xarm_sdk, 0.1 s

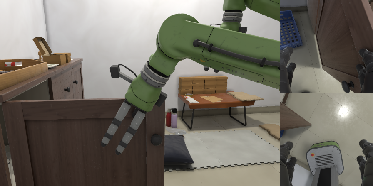R 424 -155 843, 8 5 -100, -19 -98 -7, 126, tips 18 -74 147, 18 74 147, -18 74 147, -18 -74 147. L 535 242 730, 56 8 -83, 44 -87 22, 126, tips 18 73 147, 18 -74 147, -18 -74 147, -18 74 147. Camera 188 596 932, 61 -75 -23, -78 -63 -2
right.set_servo_cartesian([424.1, -155.3, 842.7, -176.0, -4.0, -11.2])
right.set_gripper_position(850)
right.move_thumb(18.4, -73.8, 146.7)
right.move_index(18.4, 73.6, 146.7)
right.move_middle(-18.4, 73.6, 146.7)
right.move_ring(-18.4, -73.6, 146.7)
left.set_servo_cartesian([535.5, 241.5, 729.5, 165.4, -31.4, 34.4])
left.set_gripper_position(850)
left.move_thumb(18.4, 72.9, 147.0)
left.move_index(18.4, -74.1, 146.5)
left.move_middle(-18.4, -74.0, 146.6)
left.move_ring(-18.4, 73.7, 146.7)

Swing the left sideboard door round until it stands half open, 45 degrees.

right.set_servo_cartesian([424.4, -155.4, 842.4, -176.0, -4.1, -11.2])
left.set_servo_cartesian([563.7, 215.4, 728.9, 164.7, -32.8, 34.2])
left.move_thumb(18.4, 74.0, 146.6)
left.move_middle(-18.4, -74.1, 146.5)
left.move_ring(-18.4, 74.1, 146.5)
